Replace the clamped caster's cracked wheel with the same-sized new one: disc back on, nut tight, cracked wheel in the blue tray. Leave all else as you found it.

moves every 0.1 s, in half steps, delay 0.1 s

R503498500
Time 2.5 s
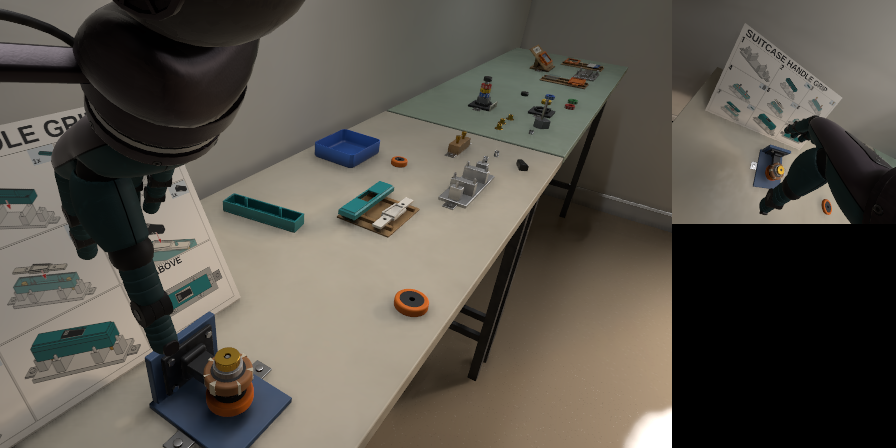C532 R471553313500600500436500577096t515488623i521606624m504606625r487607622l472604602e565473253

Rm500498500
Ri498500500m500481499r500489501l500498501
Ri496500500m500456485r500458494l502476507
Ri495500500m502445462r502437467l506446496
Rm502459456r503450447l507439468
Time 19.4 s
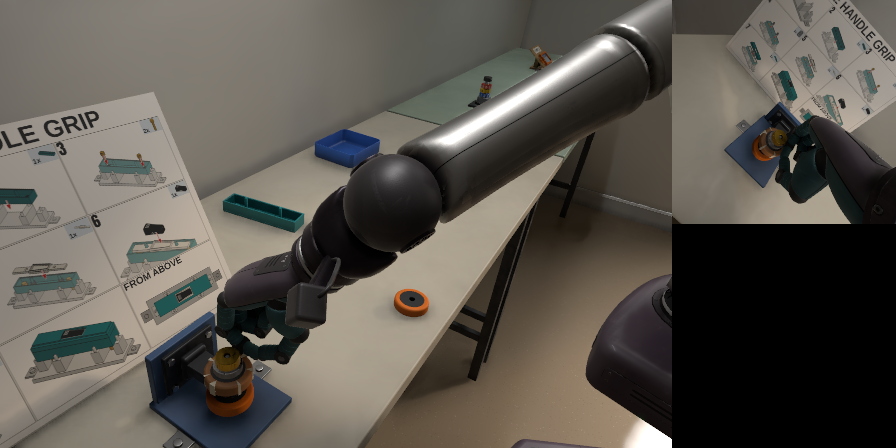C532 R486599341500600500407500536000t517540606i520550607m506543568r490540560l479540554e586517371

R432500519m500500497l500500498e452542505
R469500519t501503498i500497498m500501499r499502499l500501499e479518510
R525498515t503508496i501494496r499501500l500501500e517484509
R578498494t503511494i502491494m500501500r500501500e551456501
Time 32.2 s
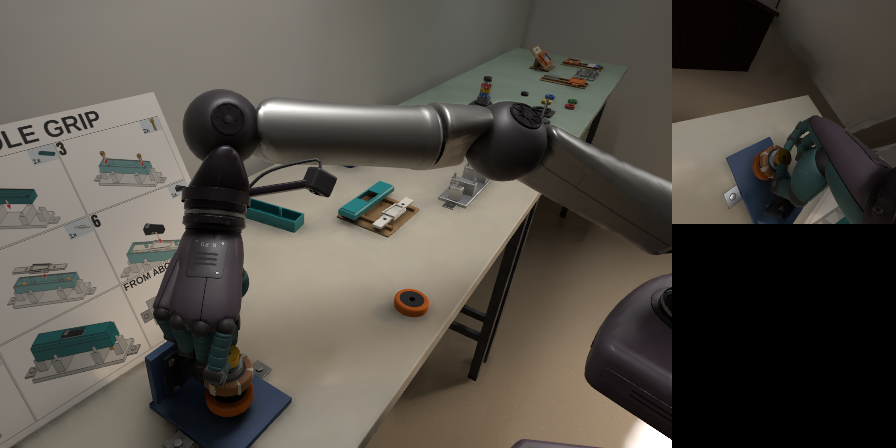C532 R480598338500600500497500400010t518529607i518564609m506545563r490543556l478542551e560556395

R503498503500554500500t500498500i500502500e530464560
R506498503500586500500t499496500i499504500
R506500503500610500500t499496500
R507502502500624500500t500498500
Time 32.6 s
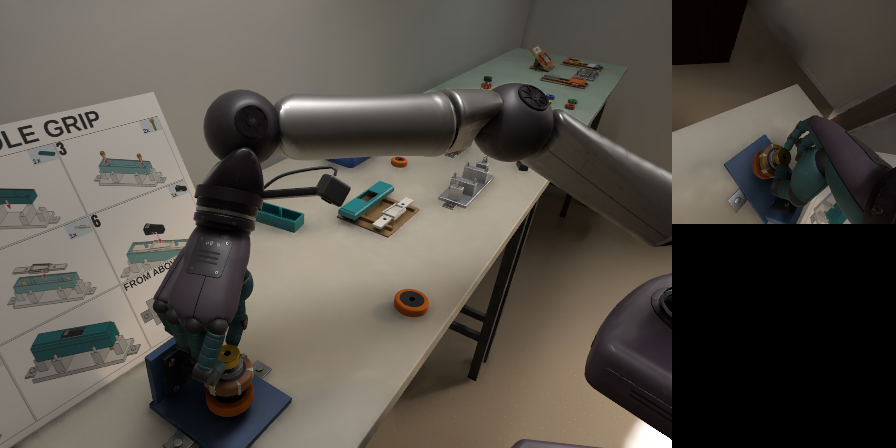C532 R480598339500600501465501406015t517526607i517567609m506545563r490543556l478542551e567545405

R506504500499628501500i500502500m500499503r500498502l500499502
R507502502499626501500i500501499m500499506r500499504l500499503
R506500503500622503500r500497505l501498506
R506496503500622503500m500500506r500499506l501499504e549424361
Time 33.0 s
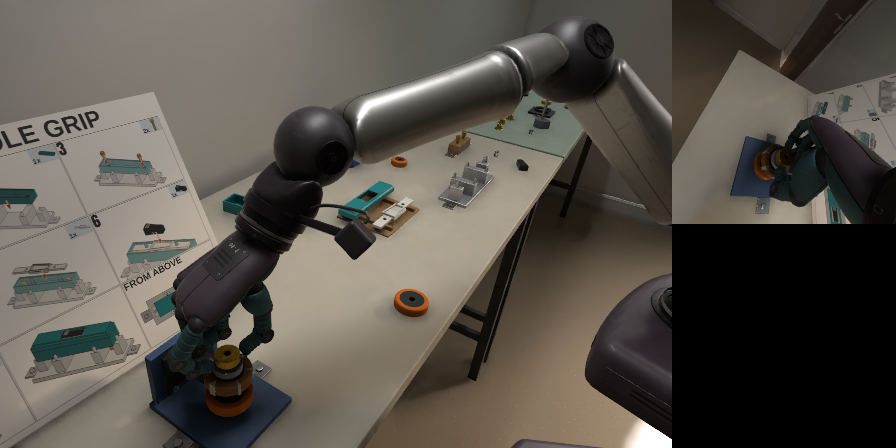C532 R481599339502600500408502462017t517525607i517569608m506544568r490541560l478540554e579524394

R503494503500622503500m500500506l500500503
R503492503500628503500r500501503l500500502
R503494500503634503500r500500502
R504494499503638503500r500500502
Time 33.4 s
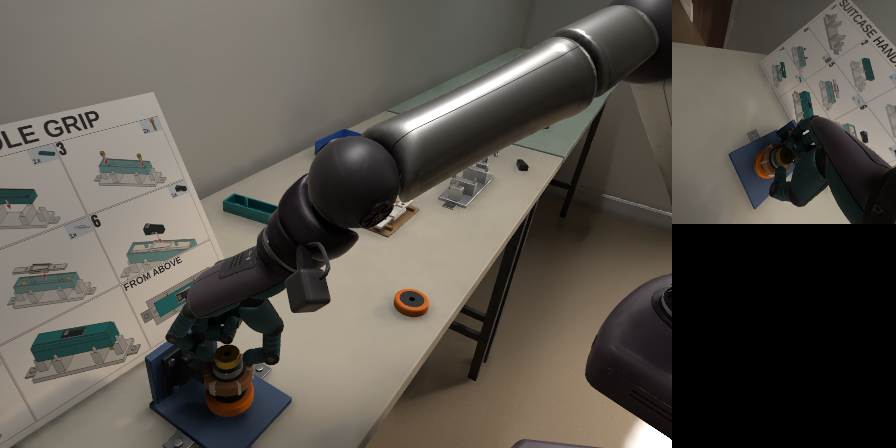C532 R481599339501600498406502534017t517525607i517569608m506544574r490541564l478540558e583519371

R504494496504632501500l500500501
R507496496503596500500
hold
hold
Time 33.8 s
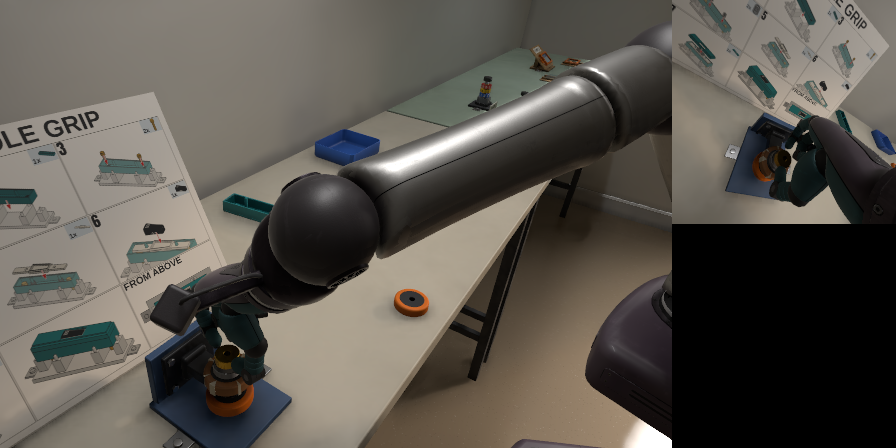C532 R481598339500600499442501581017t517525607i517569608m506544574r490541565l478540559e578528357

Rl501499501
hold
hold
R501500499501498501500t500505500i500495500
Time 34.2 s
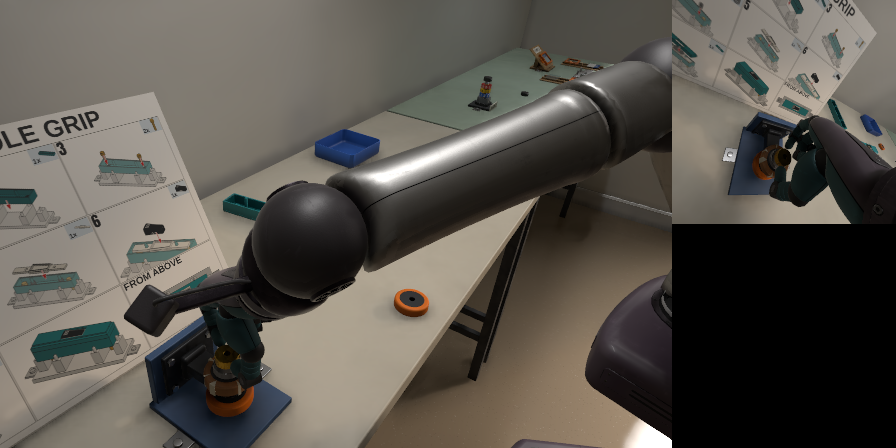C532 R481598339500600500443500582017t517525607i517569608m506544574r490541566l479539560e578529357

R501500499501496501500
R501498499500494500500i501495500
R501498501500484500500t500498500
R500498503500454500500t500501498i501496498l500500499
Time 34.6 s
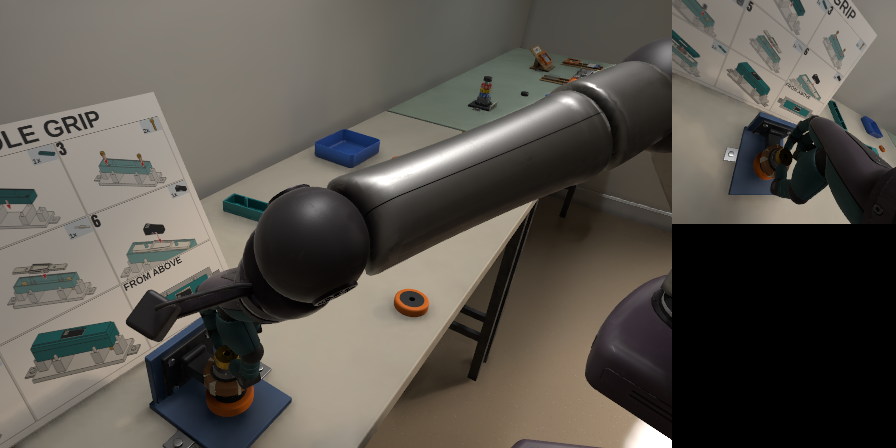C532 R481599339500600500441500581011t517528607i517565608m506544574r490541566l479539560e578528357

R500498503500418500500t501505497i501493497m500500497r500500497l500500498e530452563
R501498501500392500500t501509496i501492495l501500497
R501498501500382500500i501493496m500500497r500500497
R501498499500378500500t500510496i502491496m500500497r500500497l501501497
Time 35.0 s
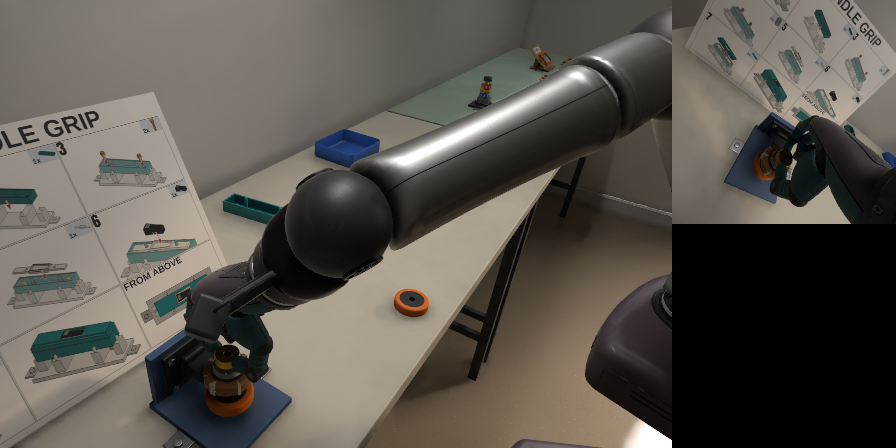C532 R481599339501600500411500546010t518528606i518563607m506544571r490540563l479539557e583520369

R501498499499378501500t500509497m500500497
R501498499499378501500m500500497r500500497l500500498e474530642
R500498497499378501500m500500497r500500497l500500498
R500498497499378501500
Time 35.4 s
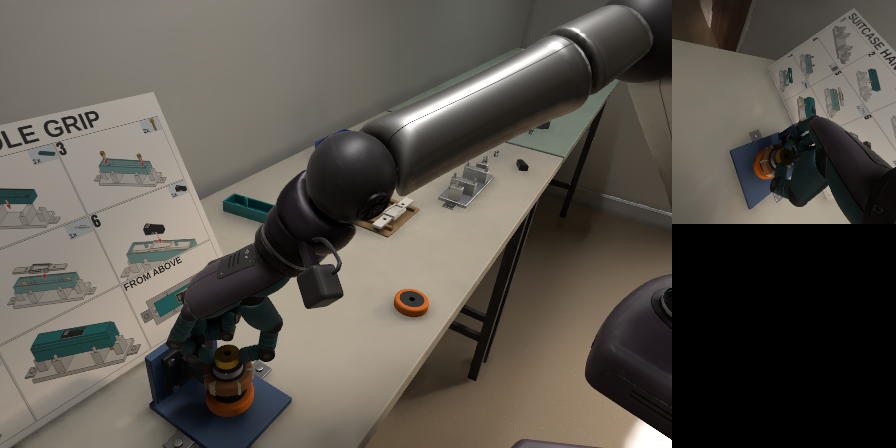C532 R481599339501600501403501477010t518529606i518564608m506544567r491540560l479539554e581523391

R501496499497378500500m500500497r499501497l500501498
R500496500497378500500
R500496500497384500500
R503498500496416501500m500501498r500501499l500501499
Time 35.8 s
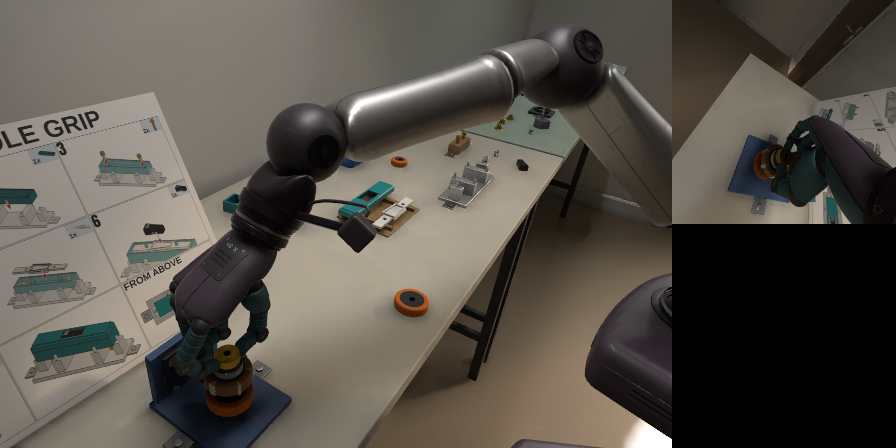C532 R480598338500600501448501415010t518529606i518564608m506544564r490541557l479540552e569542405

R503500500
hold
Ri501490495r500502499
hold
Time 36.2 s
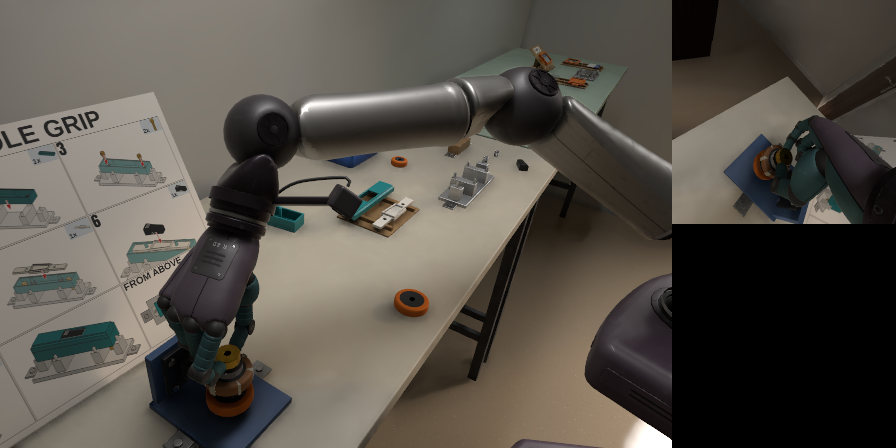C532 R480599338500600500466500406010t518529606i518564608m506545563r490542556l478541551e566548405

hold
R503494500
R503492500
hold
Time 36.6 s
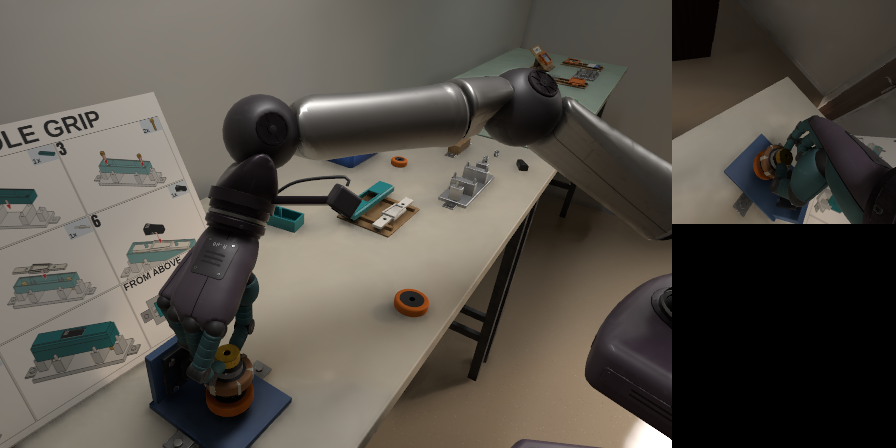C532 R480598338500600500466500406010t518529606i518564608m506545563r490543556l478541551e566547405

R503494500
hold
hold
hold
R503480500
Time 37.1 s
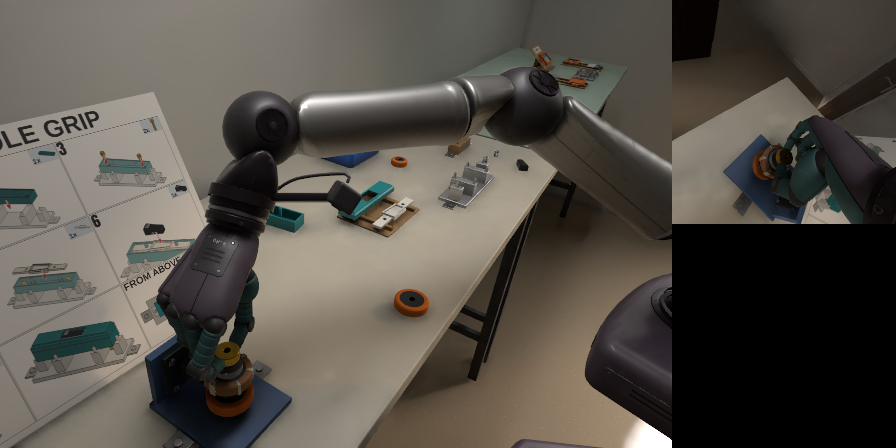C532 R480598338500600500465500406010t518529606i518564608m506545563r490543556l478541551e566547404

R507462504500504500500
R524446519500516500500
R545446540500530500500e556438549
R564462560500542500500e585422571
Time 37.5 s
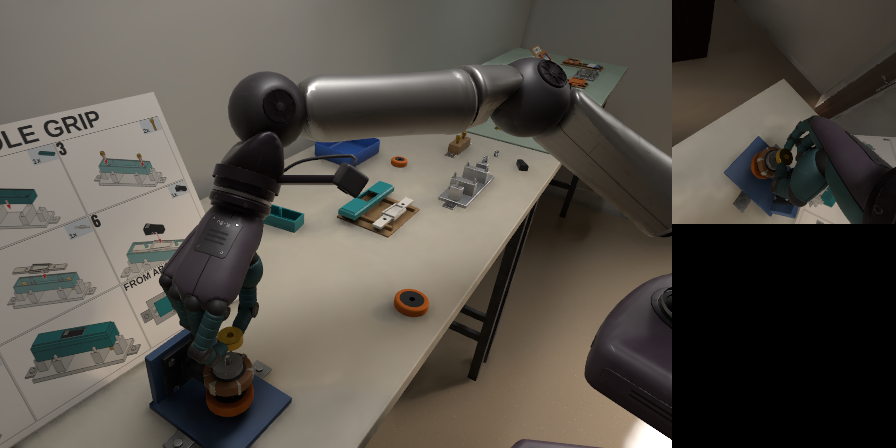C532 R484590342500600500456500410010t518529606i518564608m506545563r490543556l478541551e571541407

R577482573500546500500e601418572
R582508576500548500500e608418560
R579528573500548500500e604426541
R563556556500548500500
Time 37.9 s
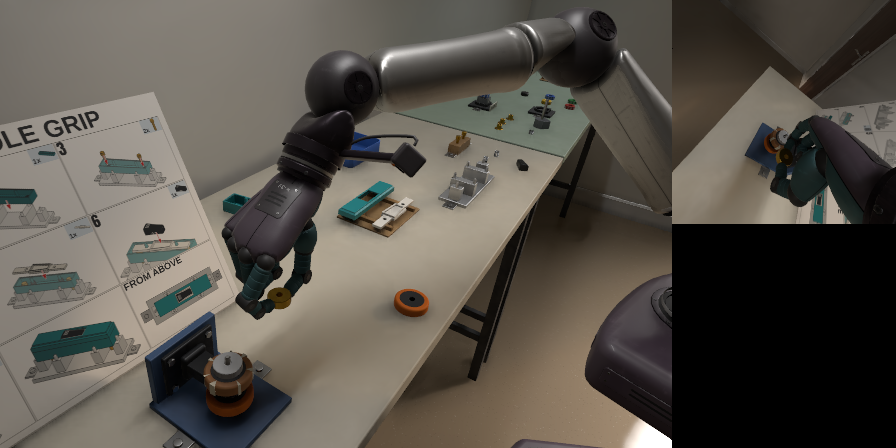C532 R495590354499600500435500424010t518529606i518564608m506545562r490543556l478541551e588527419

R542582537500546497500
R522602517501546499500
R510606507500544500500
R506596500500540500500
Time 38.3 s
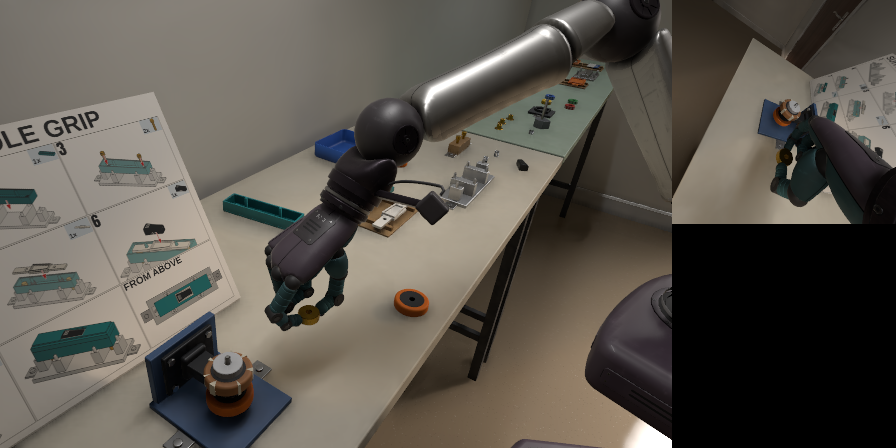C532 R500606358500600500417500444010t518529606i518564608m506545562r490543556l478541551e594520415

R503580500500532500500
R503556500501520501500
R503536500501510501500
hold
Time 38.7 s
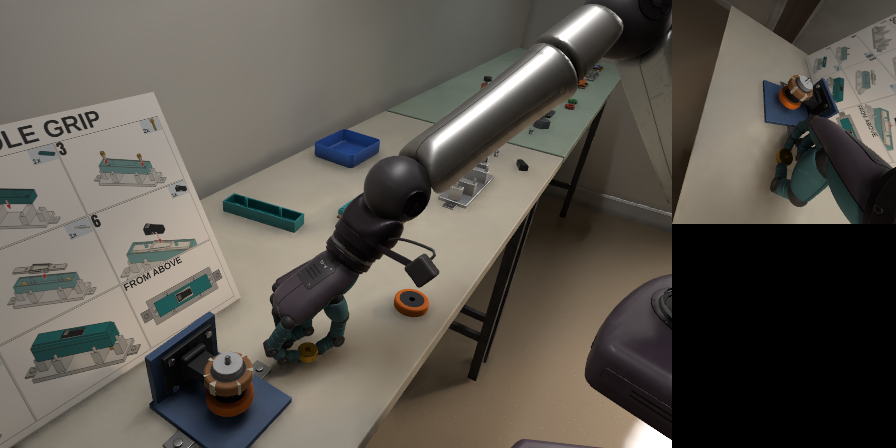C532 R501618359500600500410500457010t518529606i518564608m506545562r490543556l478541551e591519407

R503506500
hold
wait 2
Rt499506498i501492497
R503498500t500502499i501497499
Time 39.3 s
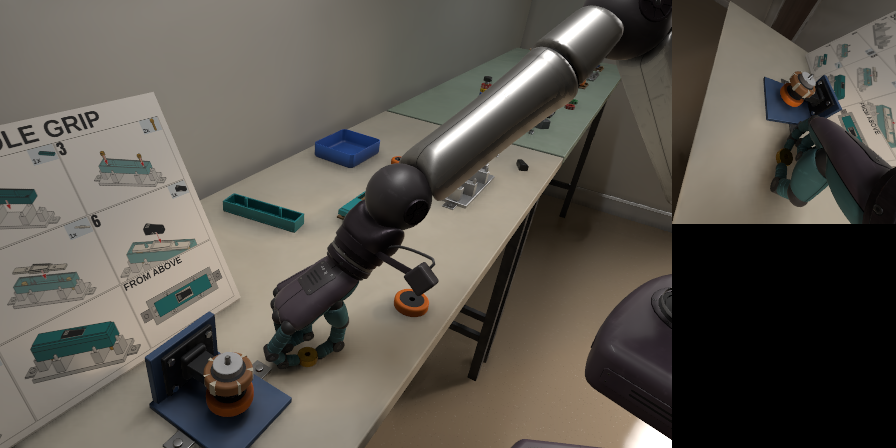C532 R501619359500600500409500458010t518529607i518564608m506545562r490543556l478541551e591519406

R503496500t500499500i500501500
R503492500t500497500i500503500
R503474500t499494501i499505500
R503450500t499490501i499509499m500499505r500498504l500499502
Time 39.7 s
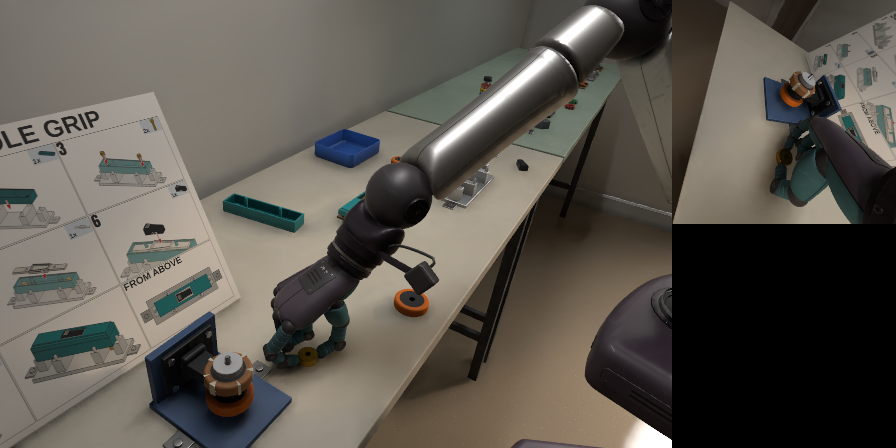C532 R501617359500600500409501458015t518526607i517567608m506545562r490543556l478541551e591518406

R501420499t499494500i499507500m500498507l500498505
R501400499i499503500m500499508r500498507l500499504
R497384494t500501499m500500506r500500504
R490382487m500500504r500500504l501500502
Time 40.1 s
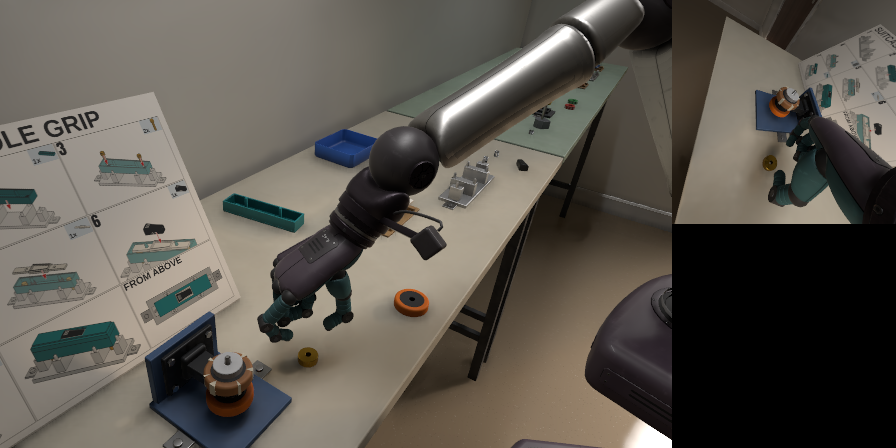C532 R500600358500600500409500458023t517520607i516573608m506544572r490541563l478540556e597514407

R465402464m500500503e490498484
R440434438r500500502l500500502e452518471
R419470419r500500502l500500502e420538458
R415498415r500499501e410548448
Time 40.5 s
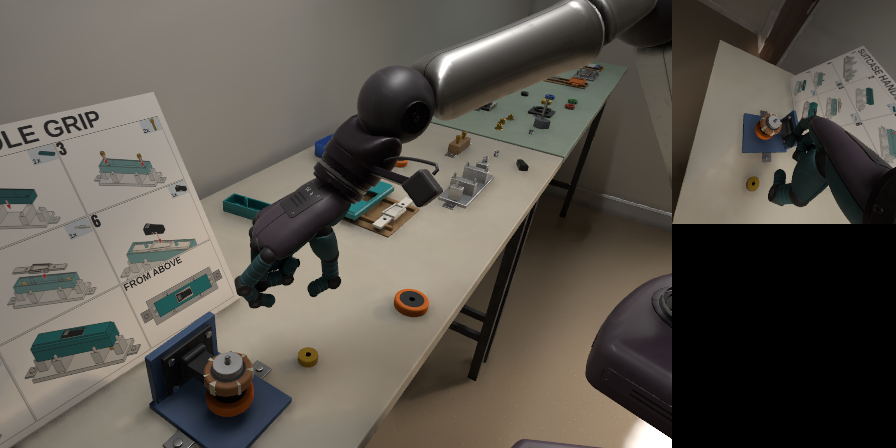C532 R490589348501600500410501457022t517521606i516573608m506543574r490541565l478540558e592516403

R428526425r500499501e419552451
R446548444l500500501
R468558467
R486554486
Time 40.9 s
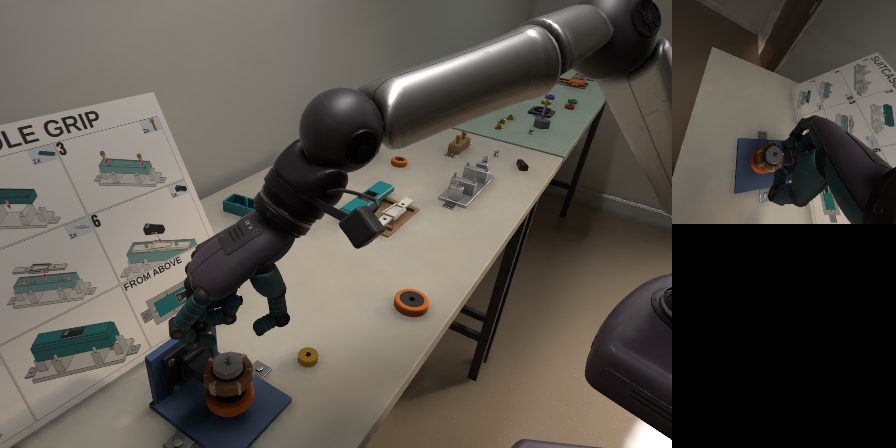C532 R481596339501600500410501457022t517521606i516573608m506543574r490540566l478540559e580524395

R499540496
R504528499
R503514500
hold
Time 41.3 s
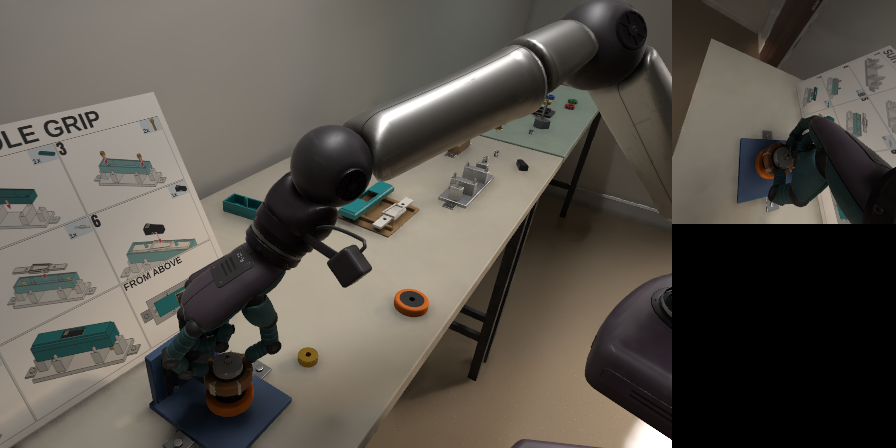C532 R480602339500600500409500458022t517521606i517573607m506543574r490540566l478540559e579526395

hold
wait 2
Ri500501500
hold
Rt500502500i500498501
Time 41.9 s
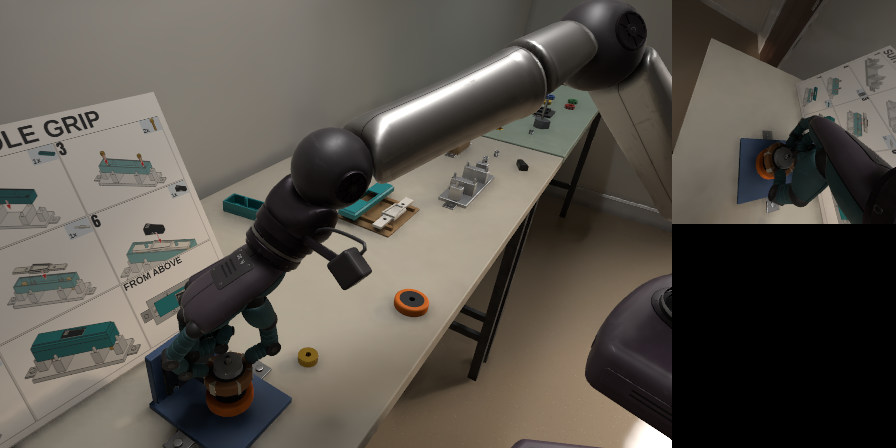C532 R480602339500600500409500458022t517521606i517573607m506543574r490540566l478540559e579526395

Rt500505500i500496501
hold
R504502499500500500500i500495500
Rt500502500i500495500
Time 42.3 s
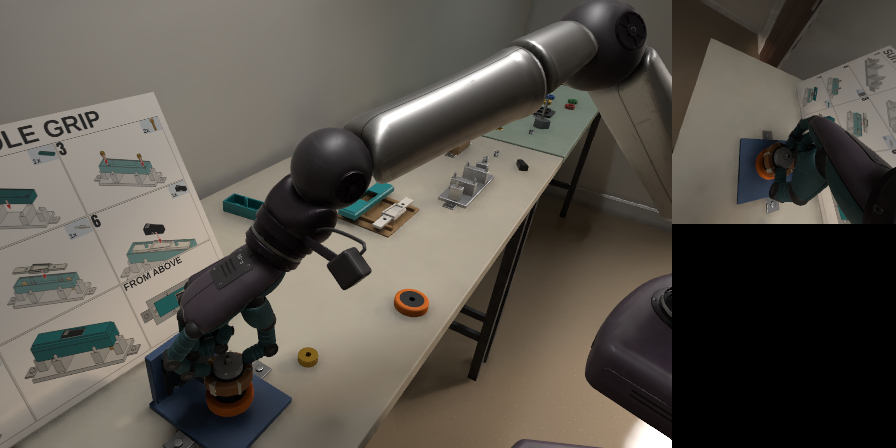C532 R480602339500600500409500458016t517525606i517569607m506543574r490540566l478540559e579526395

Rt500497500
Rt500499500i500499500
Rt500503499i500498499m500500498r500500498l501500498
Rt501506498i501497498m500500497r500500497
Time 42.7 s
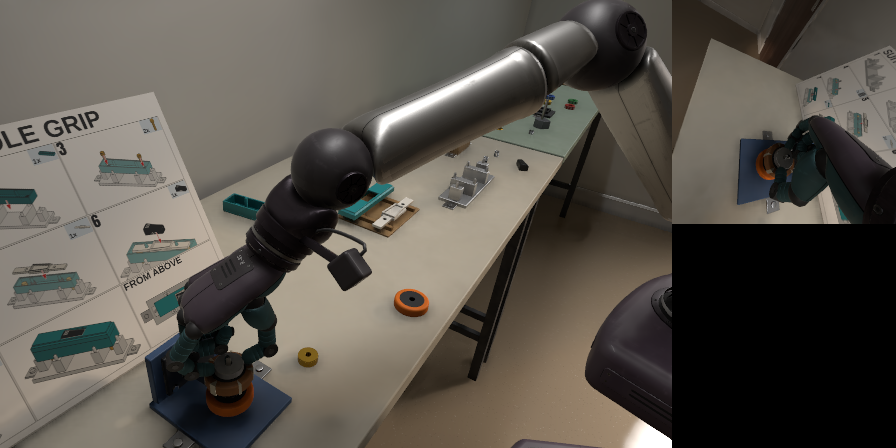C532 R480602339500600500409500458016t517523606i517566607m506543574r490540566l478540559e579526395

R504494501m500500497l501500497
R504484501t501505499i501494499m500500497r500500497
R503470500m500500497r500500497l500500498
R503458500t500505499m500500497r500500497l500500498
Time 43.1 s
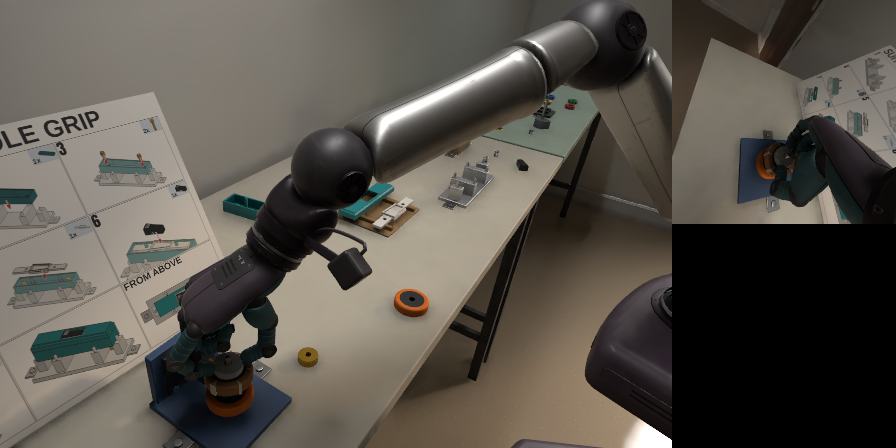C532 R480600339500600500409500458014t518526606i518566607m507544569r490540562l479540556e579525395

R508446511m500500497r500500497l500500498
R514436529
R526444561m500500497r500501497l500501498
R537462590
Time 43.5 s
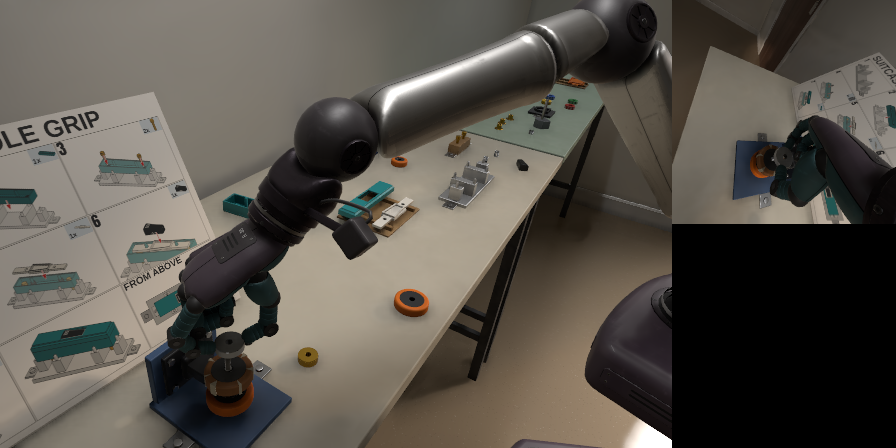C532 R481592341500600500409500458013t517526606i518566608m507544567r491540559l479540554e583522397

R546488611m500500497l500501498
R550508618m500501498r499501499
R544542600
R531578573e515512553
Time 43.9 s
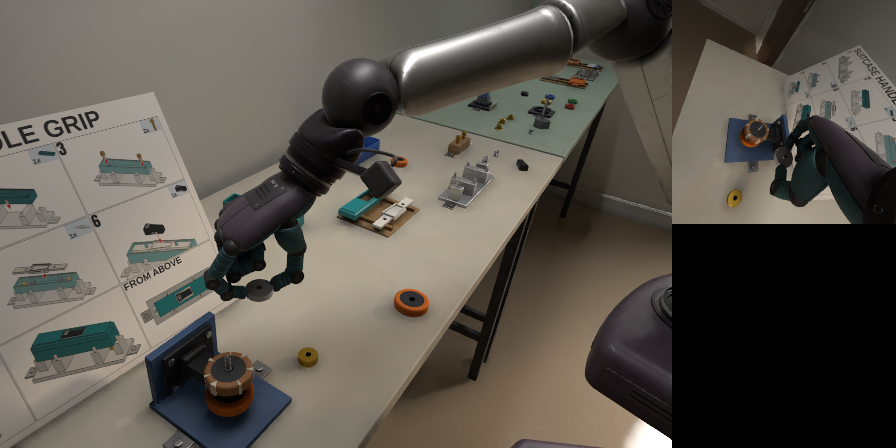C532 R488590360500600500409500458014t517527606i518566608m507544563r490541557l478541552e593518408

R519604540i501493497r500501499l500501499
R510614519
R506604506
R504586499
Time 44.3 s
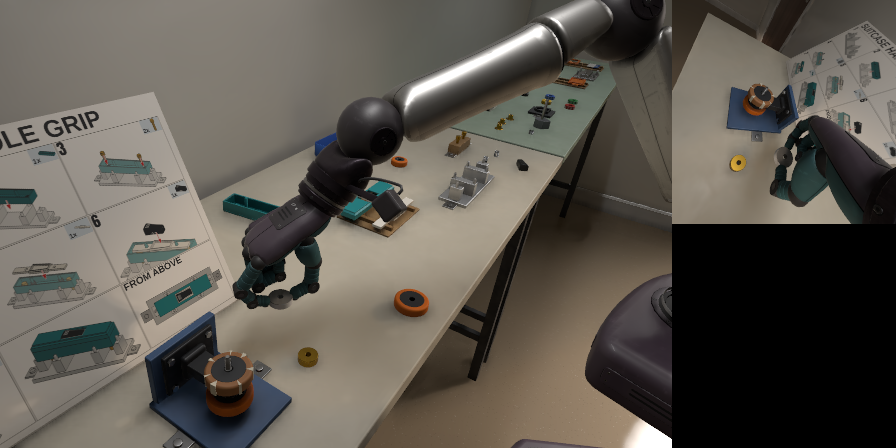C532 R491607367500600500409500458014t517526606i517566608m507545563r490542556l478542551e590522413

R503562500
R503540500
R503522500
hold
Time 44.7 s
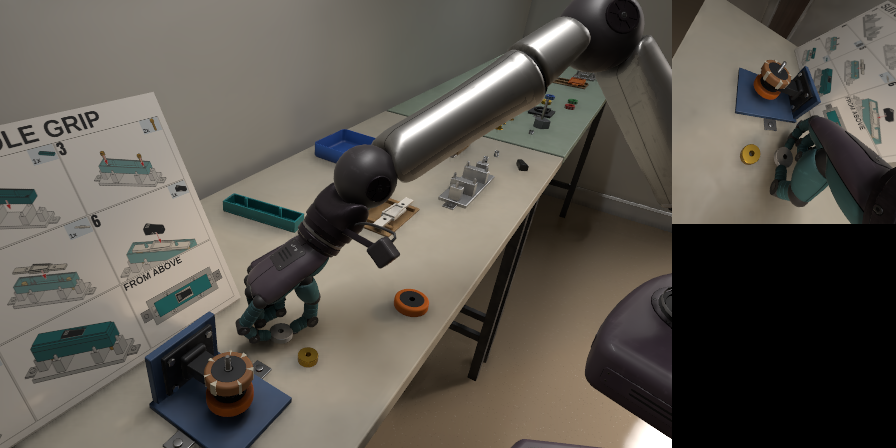C532 R491618367500600500409500457014t517526607i517566608m507545563r490542556l478542551e587525412

hold
Rt500504498i501494498r500501500
R503498500t500502499i501497499
Rt500499500i500501500r500499500
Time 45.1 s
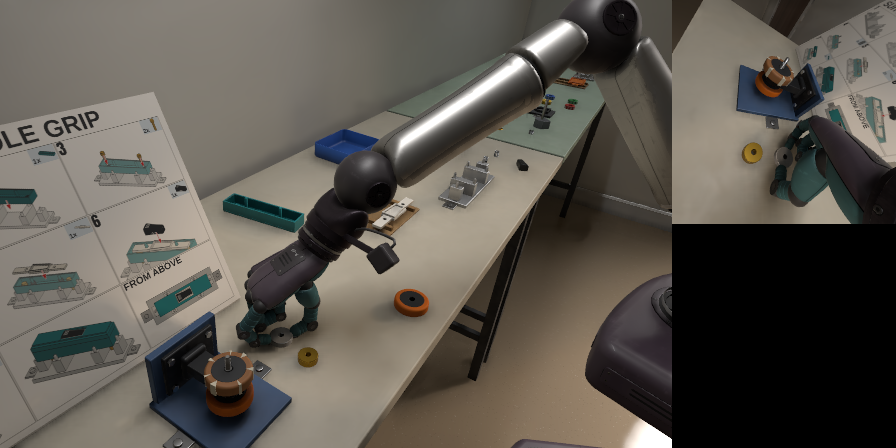C532 R491619367500600500409500457014t517526606i518566607m507545563r490543556l478542551e587525412

R503492500t500497500i500502500r500499500
R503470500t499495500i499504500
R500444500i499504500
R501410501m500499502r500500502l500499501
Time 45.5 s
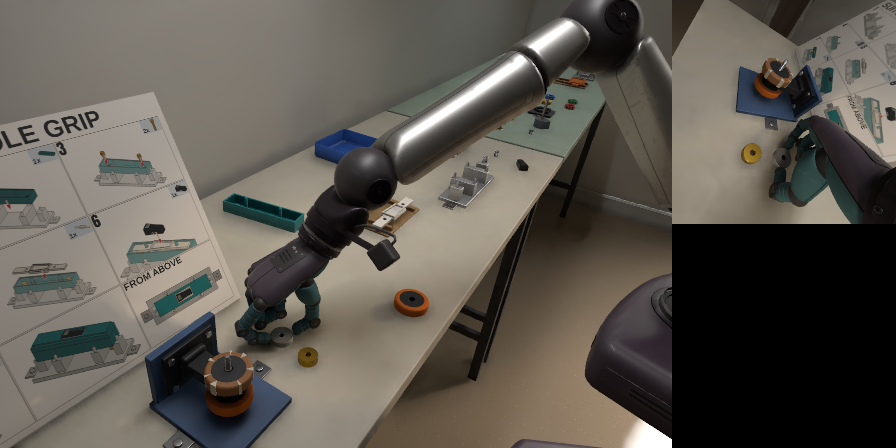C532 R491615367500600500409500458020t517522606i517570607m507545563r490542556l478542551e588523412

R500390497i500502500m500499506r500499504l500498504
R497378483r500499503l501497504
R489384463m500500506r500499506l501499505
R476416429m500500505
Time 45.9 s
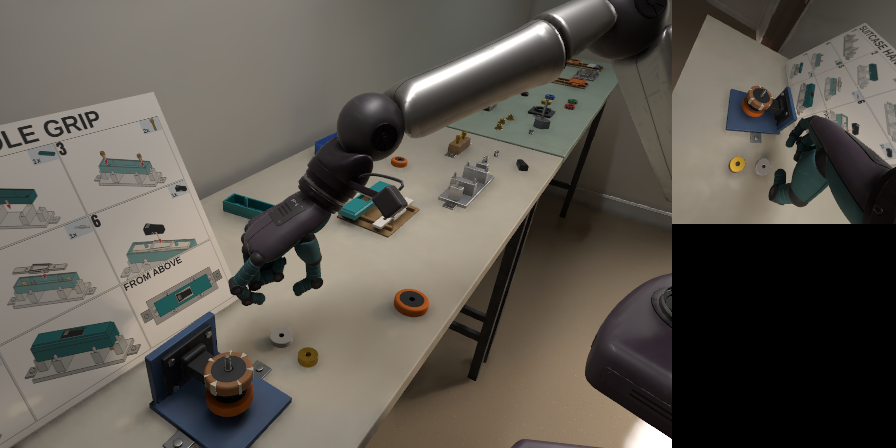C532 R490594364500600500409500458021t517521606i517572607m507543570r490540562l479539556e593518410

R463452399m500500504r500500504l500500503e457510444
R458484385m500500503
R459496389r500500502l500500502
R468498409
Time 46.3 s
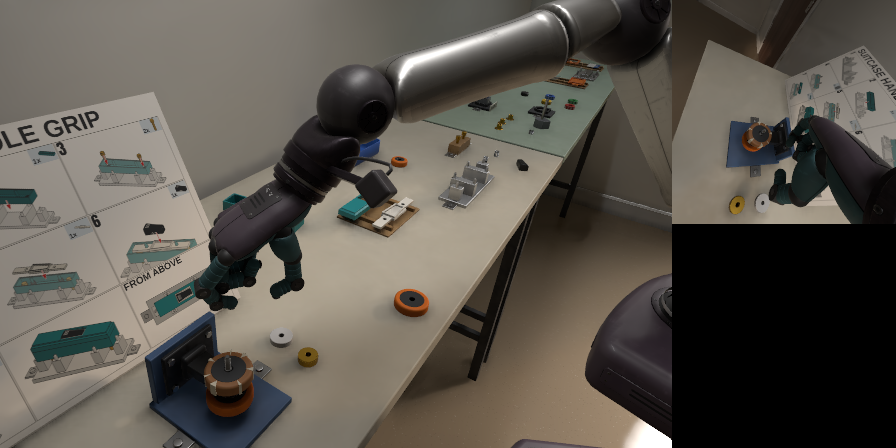C532 R484591347500600500409501457021t517521606i517572607m507543574r490540565l478539558e585521400

R477498430
R488498459
R496498482
hold
